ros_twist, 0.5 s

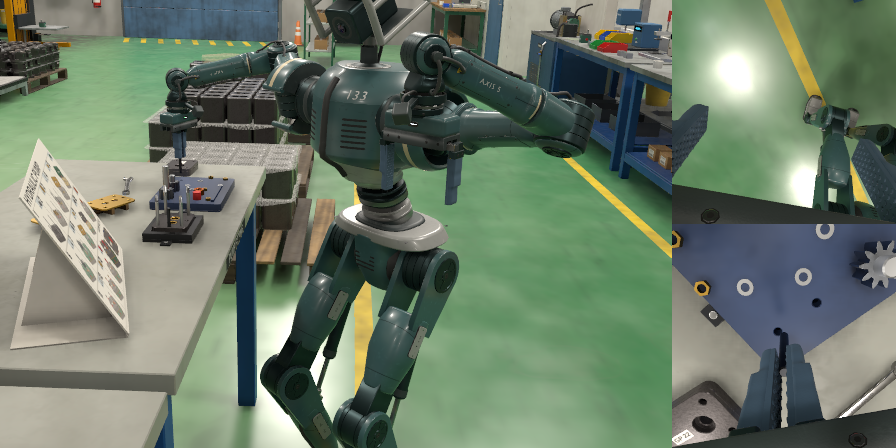R 129 -640 103, 1 1 -100, 93 35 1, 6. L 350 437 294, 0 1 -100, 12 -99 -1, 110. Base. Camera 1214 1166 623, -65 -69 -33, -73 68 3

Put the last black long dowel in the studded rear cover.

right_twist: {linear: {x: 0.130, y: 0.150, z: 0.124}, angular: {x: -0.01, y: 0.00, z: -0.04}}
right_gripper: {position: 0.000}
left_twist: {linear: {x: 0.000, y: 0.000, z: 0.000}, angular: {x: 0.00, y: 0.00, z: 0.00}}
left_gripper: {position: 0.110}
cmd_vel: {linear: {x: 0.000, y: 0.000}, angular: {z: 0.000}}
